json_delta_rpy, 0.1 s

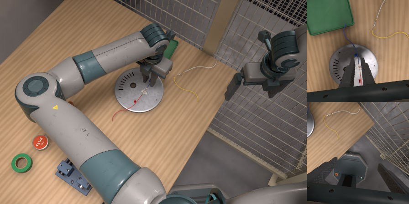R 437 -63 179, 0 0 -100, 0 -100 0, 128. L 567 230 46, 0 0 -100, -61 -79 0, 18. Camera 78 322 1041, 38 -9 -92, -9 -99 6

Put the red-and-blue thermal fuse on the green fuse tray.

{"left": {"position": {"x": 0.1, "y": -0.9, "z": -4.1}}}
